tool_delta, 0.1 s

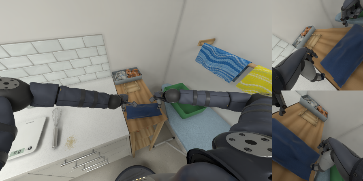R 147 558 415, 0 100 0, -22 0 98, 41, tips 15 8 124, 15 85 125, 6 44 74, -10 40 66, -21 39 59. L -74 554 393, 2 100 6, -18 6 -98, 41, tips 15 -8 124, 15 -85 125, 6 -44 74, -10 -40 66, -22 -39 60. Base. Head -20 46. Camera 1512, 0 72 70, 100 0 0

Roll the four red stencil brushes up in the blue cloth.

R494500503500500499501t500500500i500500500m500500500r500500500l500500501 L507497506497499492499t500500500i500500500m500500500r500500500l500500499 B500500500
